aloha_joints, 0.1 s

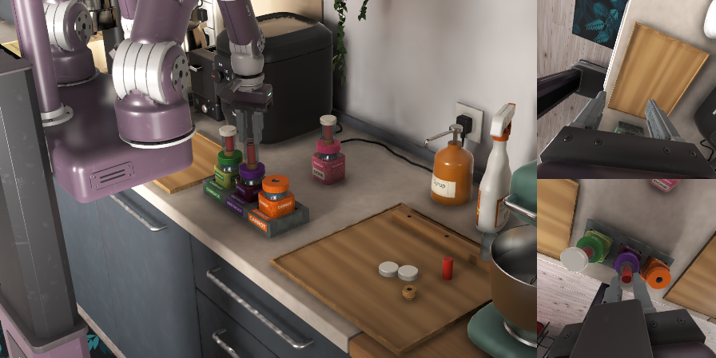R joints -34 39 31 82 3 28 -4, 410 52 186, 0 3 -100, 57 -82 -3, 25. L joints 36 28 37 102 0 13 -116, 323 380 179, -1 -1 -100, 99 16 -1, 69. Torso joints 964. Base. Camera -495 -1311 914, 51 73 -46, 81 -59 -5
[0.628, 0.497, 0.646, 1.784, -0.004, 0.225, -2.033, 0.74, -0.590, 0.680, 0.545, 1.423, 0.056, 0.480, -0.064, 0.26, 0.964, 0.000, 0.000, 0.000]

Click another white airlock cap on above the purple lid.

[0.628, 0.497, 0.647, 1.784, -0.004, 0.225, -2.033, 0.74, -0.590, 0.665, 0.543, 1.432, 0.055, 0.488, -0.063, 0.26, 0.964, 0.000, 0.000, 0.000]
